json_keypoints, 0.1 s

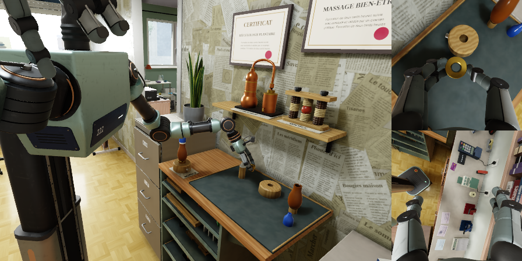R 249 -366 1497, 42 10 -90, 78 -54 30, 126, tips 0 -75 146, 12 74 147, -12 74 147. L 617 400 987, 53 -12 -84, -19 -98 2, 32, tips 0 25 145, 12 -25 147, -12 -24 146. Base. Camera 396 -608 1497, -5 95 -32, 100 6 4
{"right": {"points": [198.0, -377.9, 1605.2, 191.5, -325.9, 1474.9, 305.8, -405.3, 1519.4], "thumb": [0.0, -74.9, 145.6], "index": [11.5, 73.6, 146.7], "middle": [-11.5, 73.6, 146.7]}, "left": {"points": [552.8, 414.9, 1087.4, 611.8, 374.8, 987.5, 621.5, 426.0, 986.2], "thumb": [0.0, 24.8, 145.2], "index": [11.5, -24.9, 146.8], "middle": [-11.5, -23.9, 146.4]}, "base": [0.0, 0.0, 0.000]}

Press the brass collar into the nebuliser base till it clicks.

{"right": {"points": [198.4, -378.0, 1605.2, 191.9, -326.0, 1474.9, 306.2, -405.3, 1519.4]}, "left": {"points": [601.1, 385.9, 1078.0, 659.0, 361.0, 974.2, 662.3, 398.0, 973.8], "thumb": [0.0, 13.0, 141.6], "index": [11.5, -15.1, 144.4], "middle": [-11.5, -15.2, 144.3]}}
